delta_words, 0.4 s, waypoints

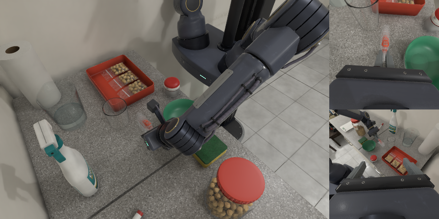R -63 245 789, -9 58 -81, -99 -2 10, 110. L -52 542 359, -39 75 54, 82 2 57, 7. Camera 579, -2 77 64, 100 2 0

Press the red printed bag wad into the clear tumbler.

R right 0 tipaway 0 L left 10 up 123 away 4 tipnear 16 cw 9 tipleft 16 open 1
